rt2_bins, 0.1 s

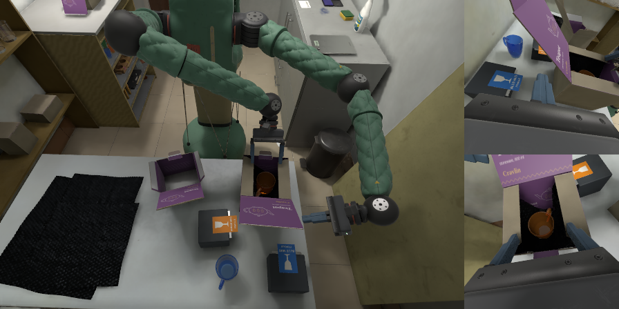R 719 301 919, 68 1 -73, 0 -100 0, 96. L 952 416 935, 1 -89 -45, -100 -1 0, 0. Base. Camera 1210 181 1657, -57 -1 -82, -4 100 1

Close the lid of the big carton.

0 128 128 128 128 128 128 32 130 115 128 127 127 128 255 128 128 128
